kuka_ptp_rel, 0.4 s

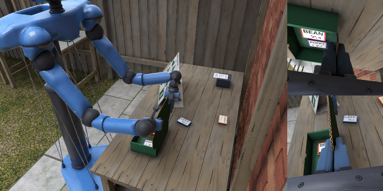R joints 4 35 72 63 -105 102, 621 -64 260, -5 86 -50, 100 6 -1, 7. L joints 7 29 76 31 -106 -85, 607 172 146, 3 -50 -87, 100 6 0, 7. Torso joints 705. Base. Camera 968 -911 1057, -37 74 -57, 91 42 -4

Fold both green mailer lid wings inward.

R: PTP_REL {A1 0.46, A2 -5.41, A3 8.53, A4 0.18, A5 4.24, A6 -7.90}
R: GRIP(5.2)
L: PTP_REL {A1 0.01, A2 -0.10, A3 0.17, A4 0.01, A5 0.03, A6 -0.02}
L: GRIP(4.2)
